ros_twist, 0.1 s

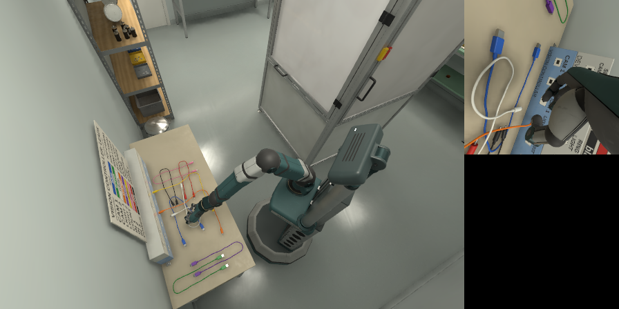R 494 453 107, 77 0 -64, -19 95 -23, 17, tips 17 24 107, 17 69 108, 6 43 74. Base. Camera 89 626 1283, 30 -45 -84, -82 -57 1

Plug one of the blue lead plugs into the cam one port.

twist: {linear: {x: 0.215, y: -0.127, z: -0.054}, angular: {x: 0.30, y: 0.13, z: -0.62}}
gripper: {position: 0.017}
thumb: {thumb_x: 0.000, thumb_y: 0.000, thumb_z: 0.000}
index: {index_x: 0.000, index_y: 0.000, index_z: 0.000}
middle: {middle_x: 0.000, middle_y: 0.000, middle_z: 0.000}
cmd_vel: {linear: {x: 0.000, y: 0.000}, angular: {z: 0.00}}
